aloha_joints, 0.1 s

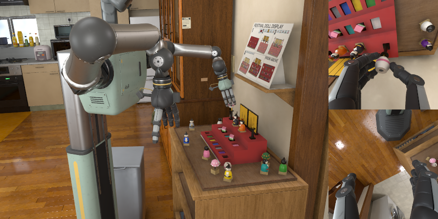R joints 121 48 -95 144 -84 27 97, 336 -185 369, 0 0 -100, 0 100 0, 126, tips 0 -75 145, 23 74 147, 0 74 147, -23 74 147. L joints 87 97 -94 86 -66 8 4, 430 660 227, 33 -6 -94, -20 97 -13, 30, tips 0 23 144, 23 -18 146, 0 -25 147, -23 -20 146. Torso joints 779. Base. Camera 675 -1021 727, -35 88 -30, 93 36 -4
[1.526, 1.692, -1.635, 1.505, -1.144, 0.131, 0.063, 0.24, 0.000, 0.023, 0.144, 0.023, -0.018, 0.146, 0.000, -0.025, 0.147, -0.023, -0.020, 0.146, 2.117, 0.837, -1.652, 2.516, -1.461, 0.477, 1.691, 1.00, 0.000, -0.075, 0.145, 0.023, 0.074, 0.147, 0.000, 0.074, 0.147, -0.023, 0.074, 0.147, 0.779, 0.000, 0.000, 0.000]

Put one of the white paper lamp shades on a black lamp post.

[1.520, 1.686, -1.643, 1.492, -1.125, 0.143, 0.059, 0.12, 0.000, 0.019, 0.143, 0.023, -0.018, 0.146, 0.000, -0.020, 0.146, -0.023, -0.020, 0.146, 2.117, 0.837, -1.651, 2.517, -1.461, 0.478, 1.691, 1.00, 0.000, -0.075, 0.145, 0.023, 0.074, 0.147, 0.000, 0.074, 0.147, -0.023, 0.074, 0.147, 0.779, 0.000, 0.000, 0.000]
